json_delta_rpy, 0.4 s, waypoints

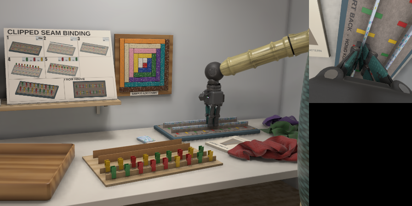R 883 -219 834, 0 0 -100, 99 -10 0, 5. Base. Camera -306 699 1200, 87 -46 -19, -46 -89 2

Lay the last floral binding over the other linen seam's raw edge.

{"arm": {"position": {"x": 0.2, "y": -0.5, "z": -0.9}, "rotation": {"roll": -0.1, "pitch": 0.0, "yaw": 0.0}, "grip": 0.24}, "base": {"forward": 0.1, "left": 0.0, "turn_left": 0.0}}
